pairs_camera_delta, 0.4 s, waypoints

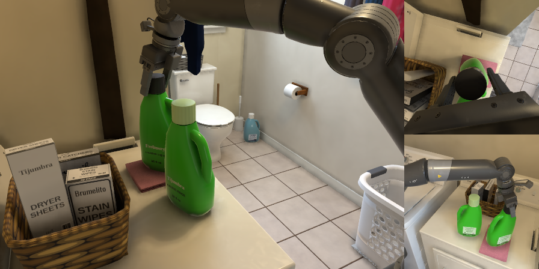R -129 -129 818, -30 76 58, 54 -37 76, 70. Camera 1410, 0 -90 -44

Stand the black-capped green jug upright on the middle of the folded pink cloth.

position x=+23 y=-51 z=-41 grip=+30
